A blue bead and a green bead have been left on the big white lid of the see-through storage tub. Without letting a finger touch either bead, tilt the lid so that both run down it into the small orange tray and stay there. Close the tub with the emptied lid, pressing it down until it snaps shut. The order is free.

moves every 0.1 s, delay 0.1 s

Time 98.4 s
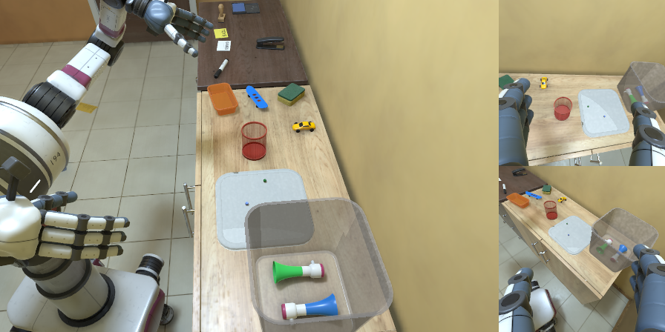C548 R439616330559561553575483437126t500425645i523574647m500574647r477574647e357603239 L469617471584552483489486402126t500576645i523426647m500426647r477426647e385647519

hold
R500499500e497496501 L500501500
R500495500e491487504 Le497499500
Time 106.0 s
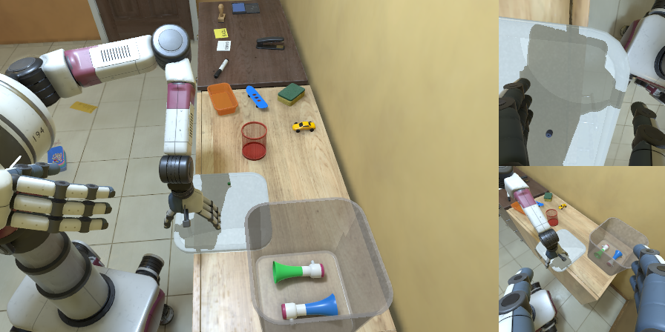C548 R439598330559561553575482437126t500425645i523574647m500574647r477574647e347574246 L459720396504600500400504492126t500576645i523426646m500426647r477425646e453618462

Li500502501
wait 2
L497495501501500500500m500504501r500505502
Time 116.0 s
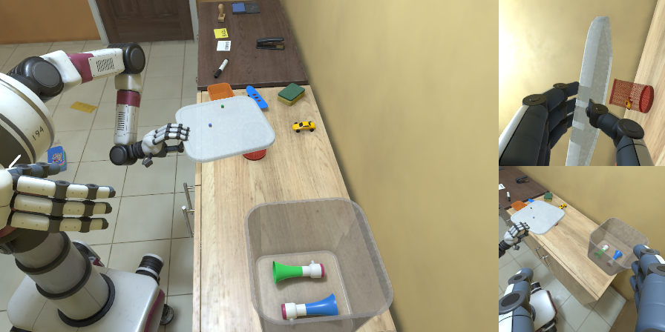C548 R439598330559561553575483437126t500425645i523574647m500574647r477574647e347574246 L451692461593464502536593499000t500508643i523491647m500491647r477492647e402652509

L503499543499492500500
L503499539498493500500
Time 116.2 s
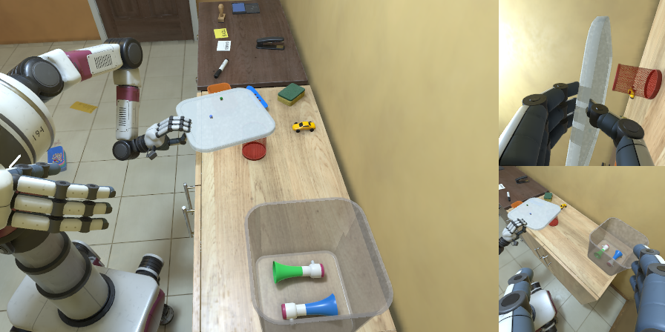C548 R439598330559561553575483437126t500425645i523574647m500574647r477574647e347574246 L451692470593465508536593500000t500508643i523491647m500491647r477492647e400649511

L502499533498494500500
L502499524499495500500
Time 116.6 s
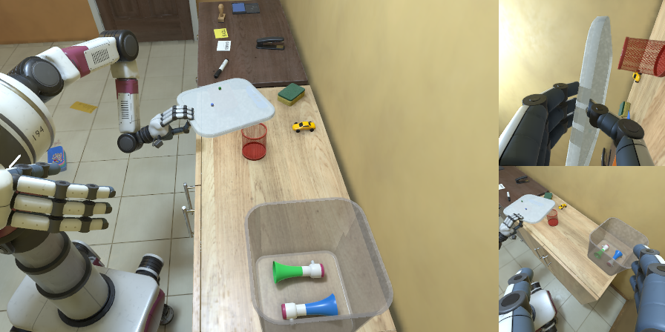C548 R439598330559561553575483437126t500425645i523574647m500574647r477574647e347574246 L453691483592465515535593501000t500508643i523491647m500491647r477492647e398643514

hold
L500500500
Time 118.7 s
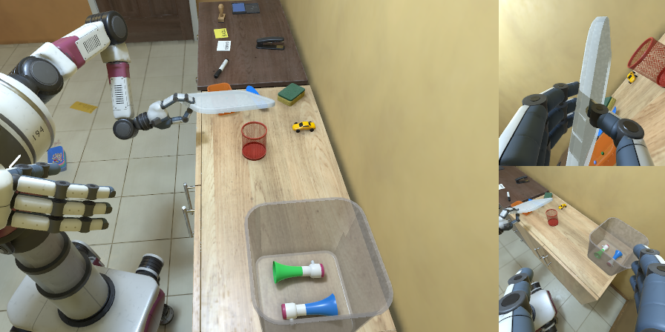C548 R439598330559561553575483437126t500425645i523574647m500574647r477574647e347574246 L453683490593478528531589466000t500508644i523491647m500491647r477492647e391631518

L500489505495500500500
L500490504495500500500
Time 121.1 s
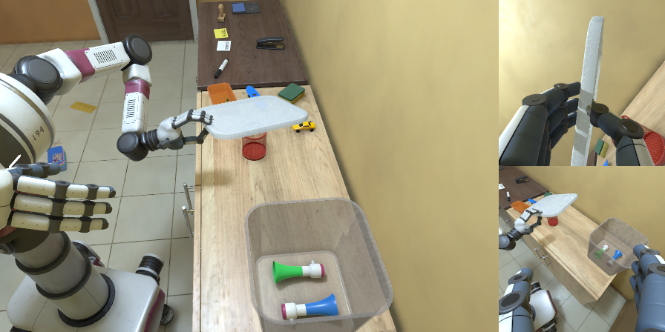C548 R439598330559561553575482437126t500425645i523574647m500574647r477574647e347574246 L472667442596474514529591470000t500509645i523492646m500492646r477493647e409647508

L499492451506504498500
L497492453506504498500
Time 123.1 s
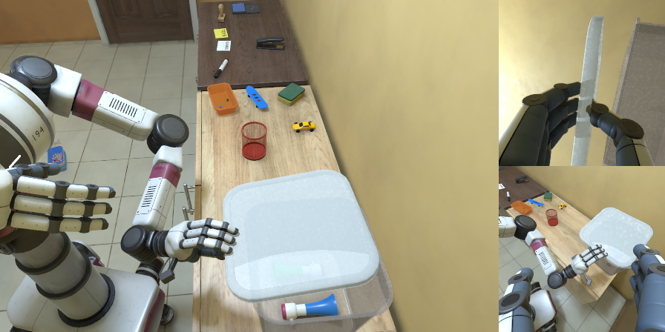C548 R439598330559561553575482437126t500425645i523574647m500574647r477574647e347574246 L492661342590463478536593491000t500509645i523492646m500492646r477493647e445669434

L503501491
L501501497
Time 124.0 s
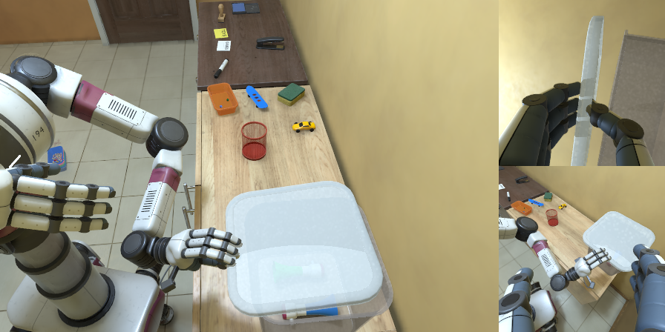C548 R439598330559561553575483437126t500425645i523574647m500574647r477574647e347574246 L492664339592467477532594492000t500509645i523492646m500492646r477493647e445669430

L498512499502499504500
L499511500
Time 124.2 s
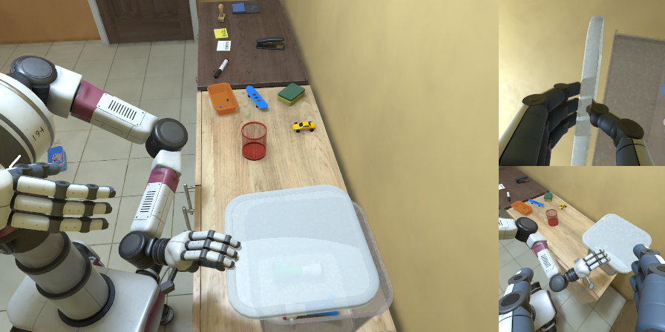C548 R439598330559561553575483437126t500425645i523574647m500574647r477574647e347574246 L492667339593471477528596494000t500509645i523492646m500492646r477493647e444670430

L500509500501500501500
L500506500t500477488i500522488r500521488e497505501
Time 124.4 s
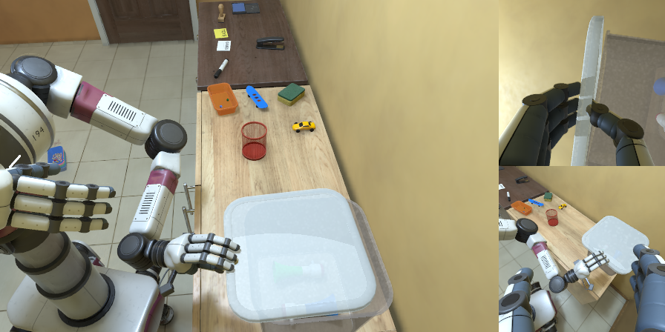C548 R439598330559561553575483437126t500425645i523574647m500574647r477574647e347574246 L492669339594473477527596496000t500509645i523492646m500492646r477493647e444671430

L500504500
hold
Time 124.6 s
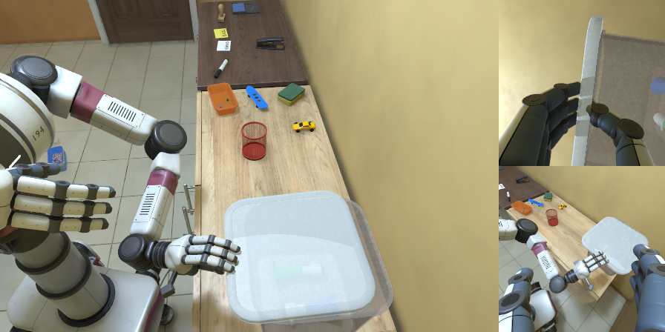C548 R439598330559561553575483437126t500425645i523574647m500574647r477574647e347574246 L492670339594474477526596496000t500509645i523492646m500493646r477493647e443671430

hold
L500502500500500500500t500482492i500517491m500515492r500516491
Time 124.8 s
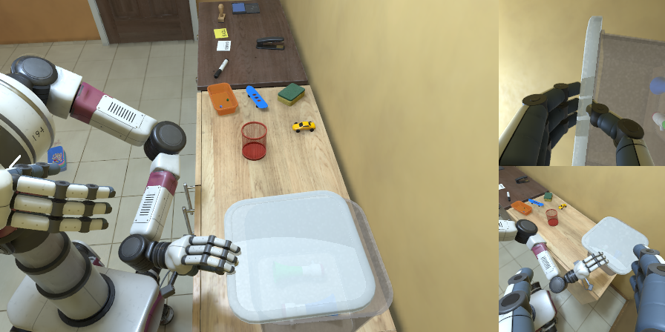C548 R439598330559561553575482437126t500425645i523574647m500574647r477574647e347574246 L492671339594474477526596496000t500509645i523492646m500492646r477493647e443672430

Lt500494498i500506498m500505498r500506498
L500502500t500501500i500499500m500499500r500499500
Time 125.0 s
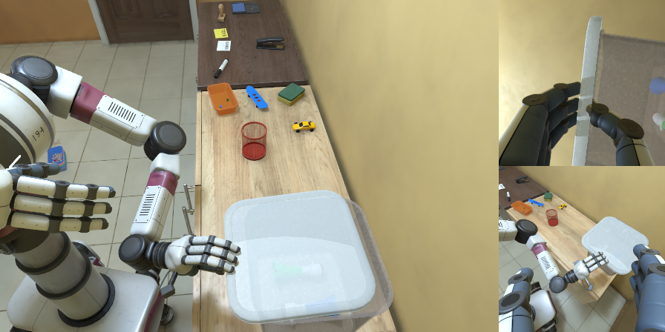C548 R439598330559561553575482437126t500425645i523574647m500574647r477574647e347574246 L492671339594474477526596496000t500509645i523492646m500492646r477493647e443672430

Lt500502500i500498500m500498500r500498500
L500502500t500504499i500497499m500497499r500497499
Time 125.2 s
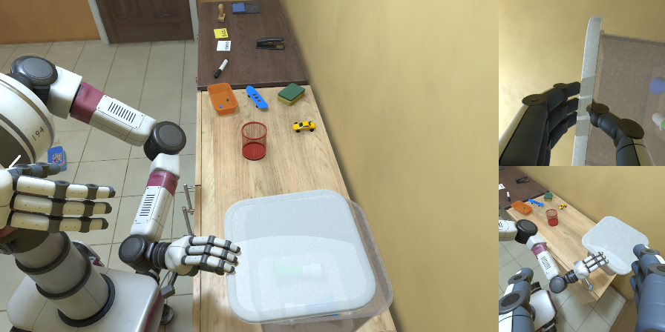C548 R439598330559561553575482437126t500425645i523574647m500574647r477574647e347574246 L492671339594473477526596496001t500510645i523491647m500491647r477492648e443672430

L500503500t500505500i500497499m500497499r500497499
L500503500t500513500i500488499m500488499r500487499
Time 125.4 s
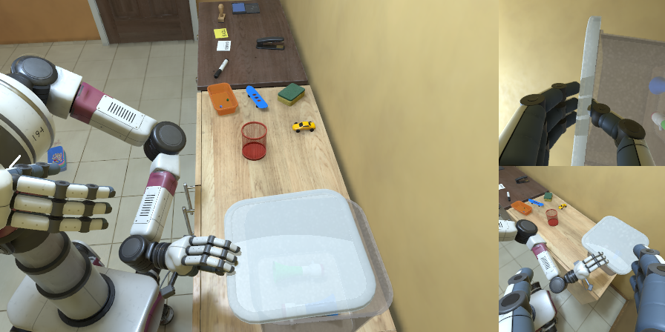C548 R439598330559561553575483437126t500425645i523574647m500574647r477574647e347574246 L492672339594474477526596496004t500511645i523489647m500489647r477490647e443672430

L500502500500500501500i500486500m500486500r500485499
L497500500500500504500i500487499m500486500r500487499
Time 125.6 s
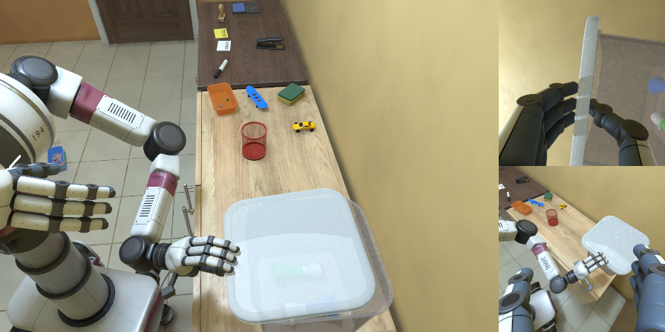C548 R439598330559561553575483437126t500425645i523574647m500574647r477574647e347574246 L492672339594474477526596496011t500515645i523486646m500486646r477486647e442672430

L494499500500500508500i500494500m500494500r500495500
L490497500501500512500i500500501m500500501r500501500
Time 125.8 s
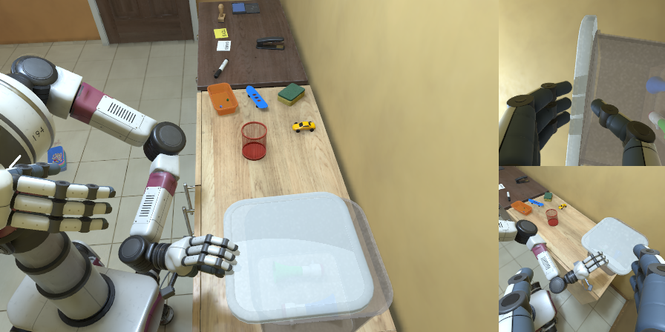C548 R439598330559561553575483437126t500425645i523574647m500574647r477574647e347574246 L491673339594476477524597496028t500522645i523476646m500477646r477477646e442672430

L487496500503500515500i500503500m500503500
L485495499504500517500i500503500
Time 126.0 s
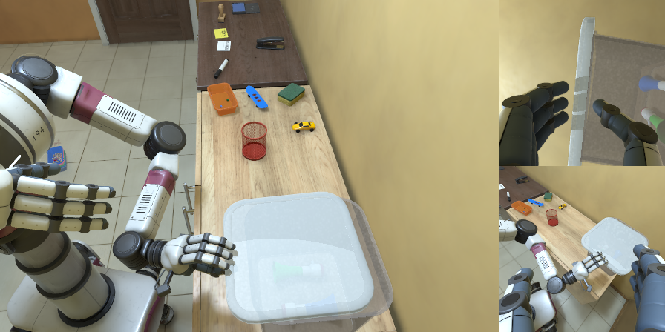C548 R439598330559561553575483437126t500425645i523574647m500574647r477574647e347574246 L489672339596484477516599496032t500524645i523474646m500474646r477475646e443672431

L486496499504500518500m500502500e500500498
L489495500504500518500e500499497
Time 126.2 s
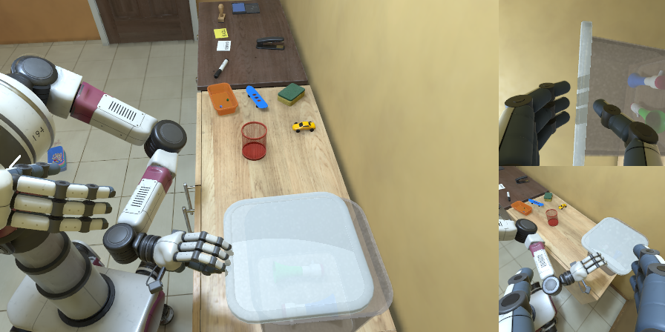C548 R439598330559561553575483437126t500425645i523574647m500574647r477574647e347574246 L486672339597497477503600499030t500524645i523477646m500476647r477477646e443671431

L493494501504501518500i500499500m500499500r500499500e502496497
L499492503504501517500t500496499i500501500m500501500r500501500e505492498
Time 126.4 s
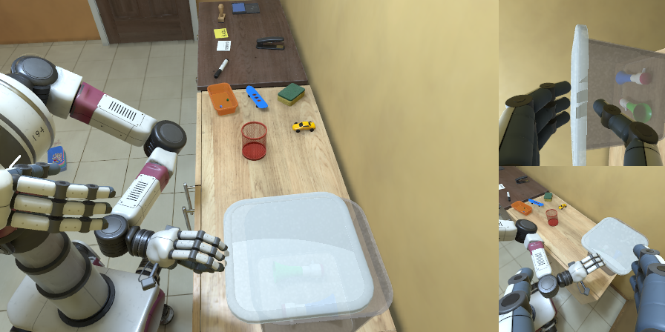C548 R439598330559561553575483437126t500425645i523574647m500574647r477574647e347574246 L484671339597510477490599502029t500524645i523477646m500477647r477477646e443672430

L503491504504501517500t500499500i500502500e506490499
L505490505505501518500t500496499m500503500r500502500e507489498
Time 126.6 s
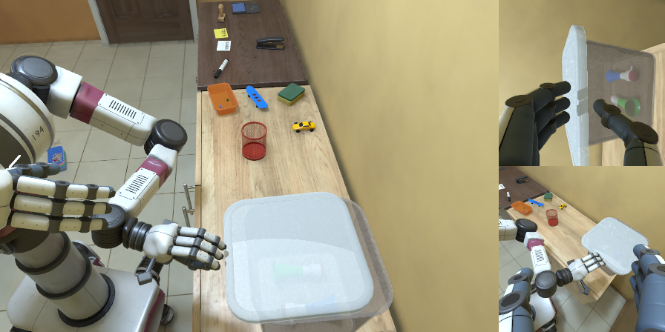C548 R439598330559561553575483437126t500425645i523574647m500574647r477574647e347574246 L483670339594523476478597506029t500524645i523477646m500477647r477477646e444670430

L506490505505501518500t500490497i500505499m500506499r500505499e507488497
L507493503505501518500t500498500i500501500m500501500r500501500e506488494
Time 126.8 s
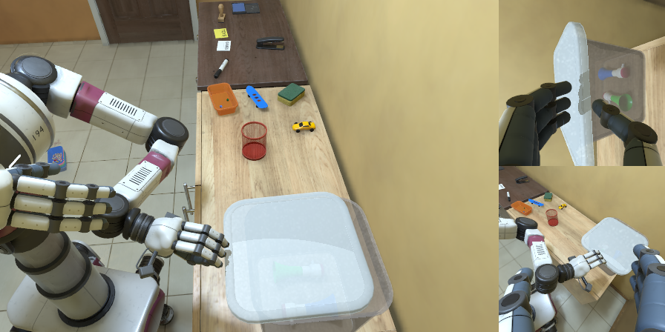C548 R439598330559561553575483437126t500425645i523574647m500574647r477574647e347574246 L484668340590536476465593509027t500523644i523478646m500478647r477478646e445668430

L508496501504501518500t500502501e505489492
L508498500504500517500i500498501r500498501e505490490
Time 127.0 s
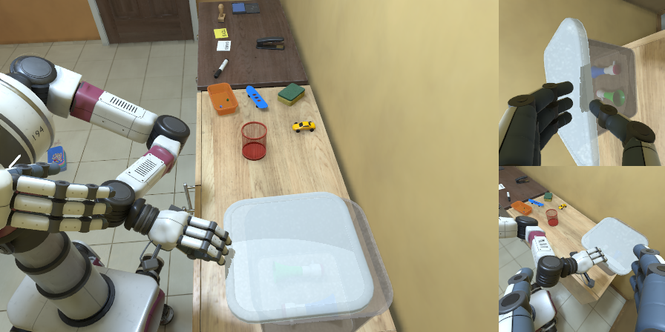C548 R439598330559561553575482437126t500425645i523574647m500574647r477574647e347573246 L485667341585548477454588513019t500518643i523480646m500481646r477481646e447665428

L509499499504500516500e505490489
L510500499504500513500e504490490
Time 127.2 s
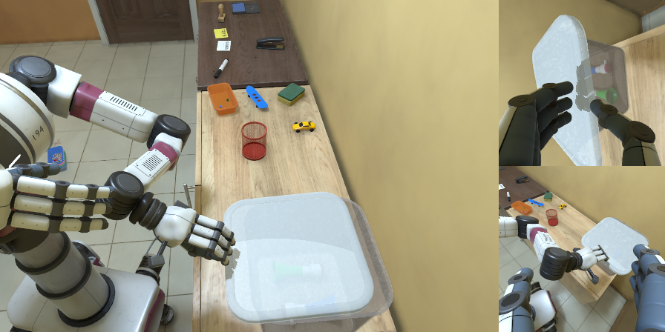C548 R439598330559561553575483437126t500425645i523574647m500574647r477574647e347574246 L487666341578559479443581516023t500521644i523480646m500480646r477480646e448663426

L511500499503500510500e503492492
L512500499502500507500
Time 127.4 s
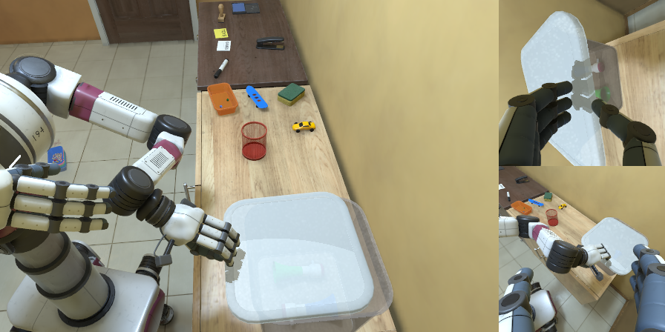C548 R439598330559561553575483437126t500425645i523574647m500574647r477574647e347574246 L489667341571567480435574518025t500522645i523479647m500479646r477479647e449661424

L513500499501500505500t500501500
L514500498501500504500
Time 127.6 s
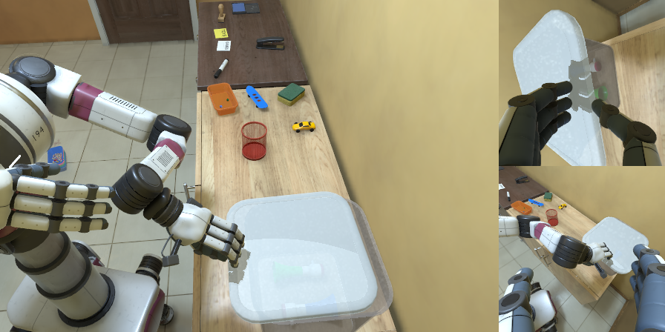C548 R439598330559561553575482437126t500425645i523574647m500574647r477574647e347574246 L491667341567572482431570519025t500522645i523479647m500479646r477479647e449659423

L513500498501500503500
L513500498500500503500
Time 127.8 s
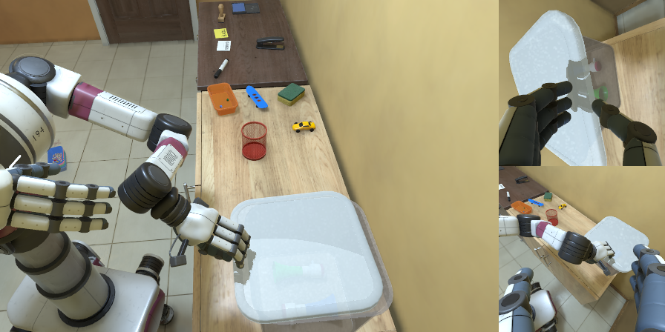C548 R439598330559561553575482437126t500425645i523574647m500574647r477574647e347574246 L494667340565574482429567520025t500523645i523479647m500479646r477479647e450658422

L512500499500500503500
L511501498
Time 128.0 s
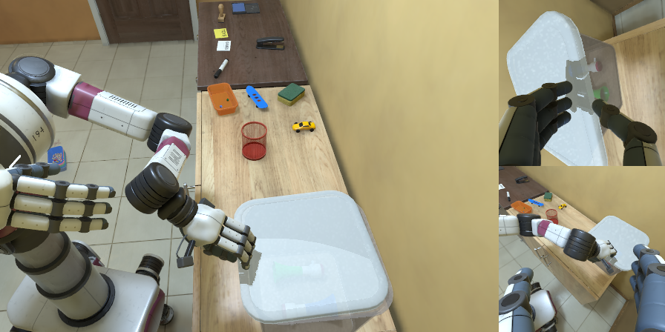C548 R439598330559561553575482437126t500425645i523574647m500574647r477574647e347574246 L497667340563575483427566520026t500523645i523479647m500479646r477479647e450656421

L510501498
L509500498e499500495
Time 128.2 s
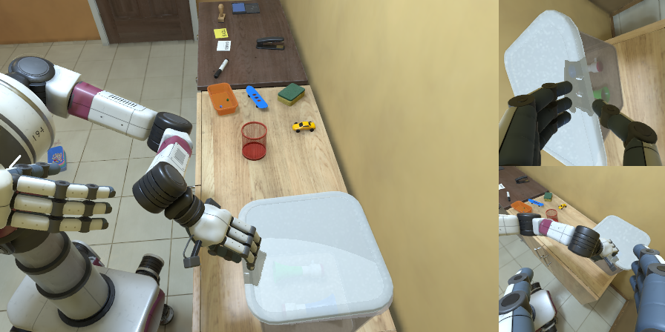C548 R439598330559561553575482437126t500425645i523574647m500574647r477574647e347574246 L499667339562577483426564520026t500523645i523479647m500479646r477479647e451655421

L508499498500500500500
L507500498
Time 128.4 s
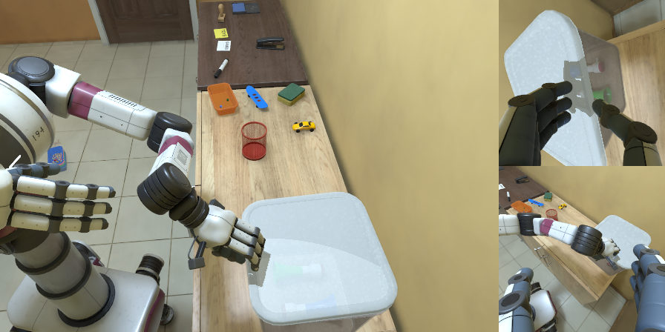C548 R439598330559561553575482437126t500425645i523574647m500574647r477574647e347574246 L501667339562577483426564520026t500523645i523479647m500479646r477479647e450655420

L505500498
L503500499
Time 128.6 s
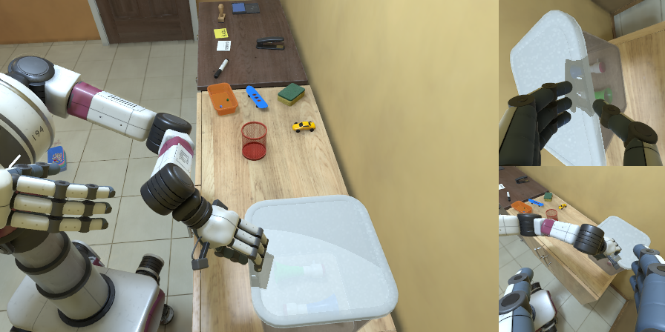C548 R439598330559561553575482437126t500425645i523574647m500574647r477574647e347574246 L502667339562577483426564520026t500524645i523479647m500479646r477479647e450655419

hold
Lt500499500
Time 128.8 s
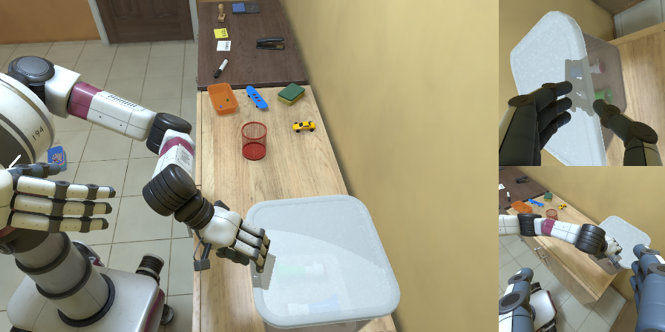C548 R439598330559561553575483437126t500425645i523574647m500574647r477574647e347574246 L503667338562577483426564520027t500524645i523479647m500479646r477479647e450655419

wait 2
L499495500t500498500
L498489500e505488501
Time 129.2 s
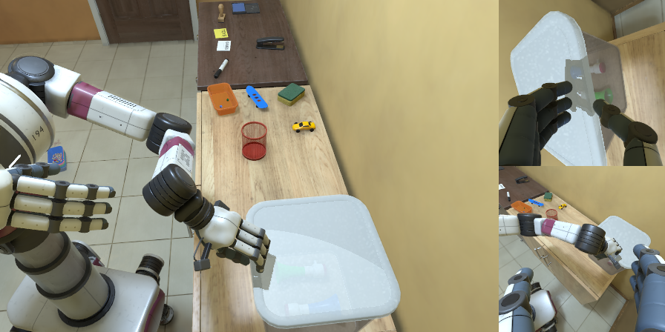C548 R439598330559561553575483437126t500425645i523574647m500574647r477574647e347574246 L503667338562577483426564520027t500524645i523479647m500479646r477479647e450655419

L498482500e508479502
L500479500t500499500e507479500
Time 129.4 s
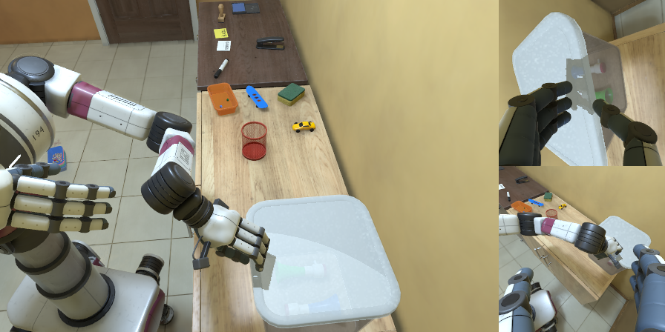C548 R439598330559561553575483437126t500425645i523574647m500574647r477574647e347574246 L503665338562576483426564520026t500523645i523479647m500479646r477479647e451653419

L510482501501500502500e504484497
L522488502501500503500t500501500e503486495
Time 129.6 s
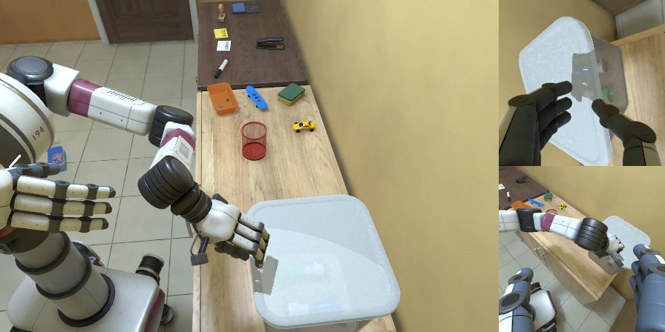C548 R439598330559561553575482437126t500425645i523574647m500574647r477574647e347574246 L503660338562576483426565520025t500522645i523479647m500479646r477479647e453648419

L535494504501500504500e503484493
L543498505501500504500e502483492
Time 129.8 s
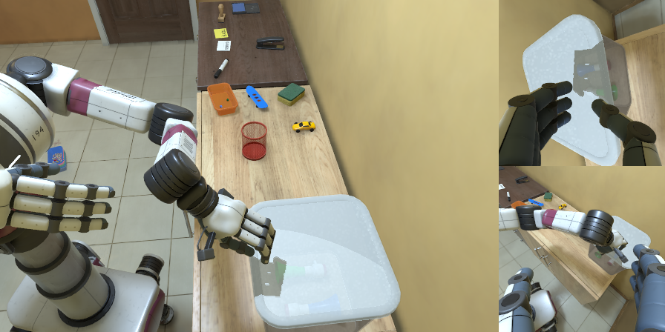C548 R439598330559561553575482437126t500425645i523574647m500574647r477574647e347574246 L507658339561578484425563521025t500522645i523479647m500479646r477479647e454645418

L546499506501500504500e501482488
L546500505501501504500e500478485
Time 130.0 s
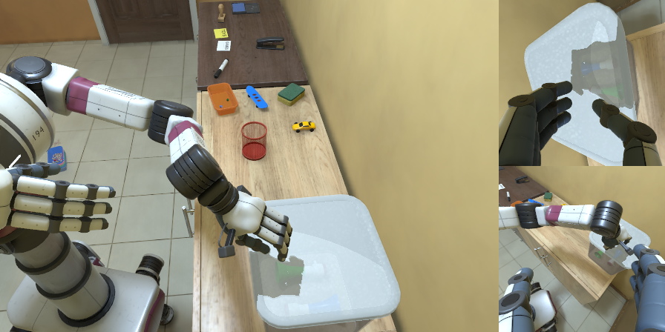C548 R439598330559561553575482437126t500425645i523574647m500574647r477574647e347573246 L516657340558580485423560521026t500523645i523479647m500479646r477479647e454641416

L545501504501501504500e499470482
L544501504501500503500
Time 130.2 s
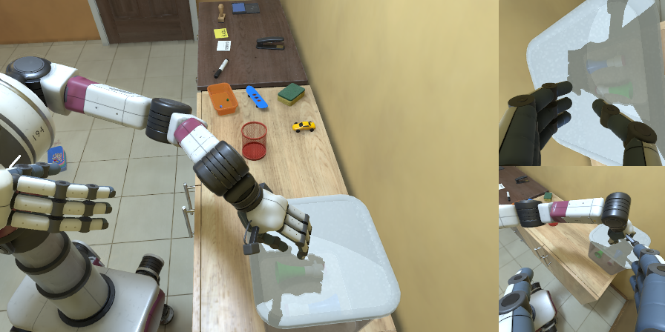C548 R439598330559561553575482437126t500425645i523574647m500574647r477574647e347574246 L525657341555582485421557522026t500523645i523479647m500479646r477479647e454637413

L537504504500500502500
L526508503500500501500
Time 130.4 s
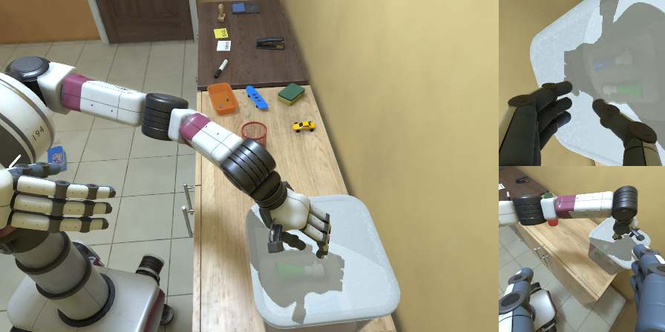C548 R439598330559561553575482437126t500425645i523574647m500574647r477574647e347573246 L535657342552584486419554522026t500523645i523479647m500479646r477479647e453629407

L514511502
L505513501
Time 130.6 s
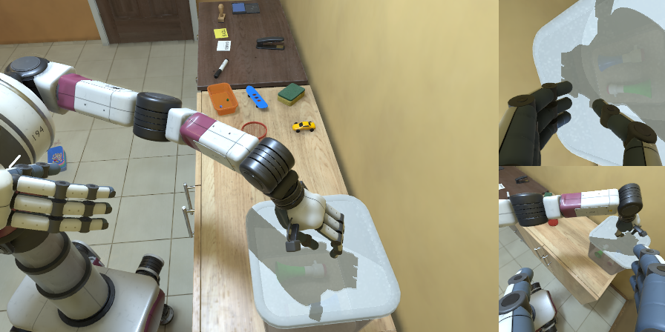C548 R439598330559561553575482437126t500425645i523574647m500574647r477574647e347573246 L540659342551585486418553523026t500523645i523479647m500479646r477479647e451624401

L500514501
L499512501500500500500
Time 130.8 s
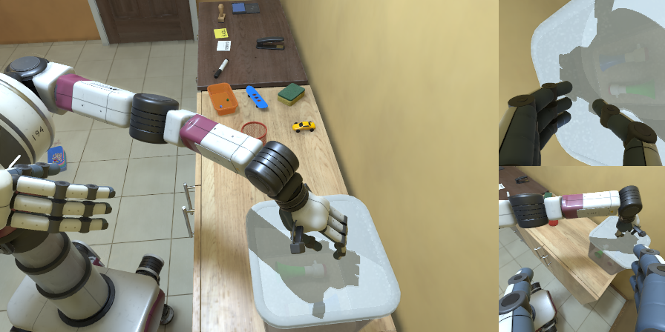C548 R439598330559561553575482437126t500425645i523574647m500574647r477574647e347573246 L542662342551585486418553523026t500523645i523479647m500479646r477479647e451625400

L498512501e503506506
L499515500e503505506
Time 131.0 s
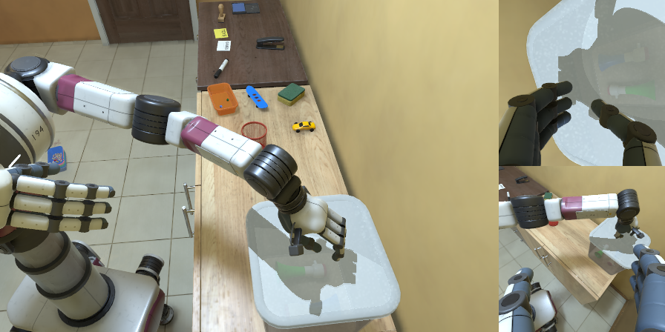C548 R439598331559561553575482437126t500425645i523574647m500574647r477574647e347574246 L541663343551585486418553523023t500520644i523479647m500479646r477479647e451626401

L500517500t500506502e501509507
L500518500t500509504
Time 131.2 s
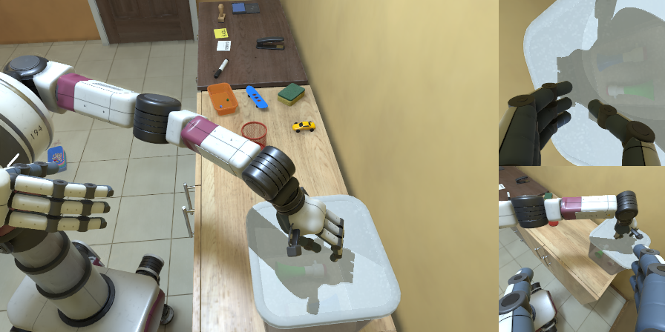C548 R438597331559560553575482437126t500425645i523574647m500574647r477574647e347573246 L540664343551585486418553523019t500516642i523479647m500479646r477479647e452627403

L501520500t500513506
L501522500t500518507
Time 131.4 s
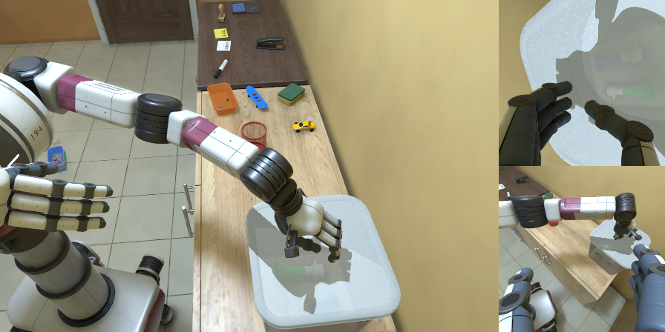C548 R438597331559560553575482437126t500425645i523574647m500574647r477574647e347574246 L540666343552584486419554523015t500512640i523479647m500479646r477479647e452628404

L502522500t500522509
L503523500t500527510
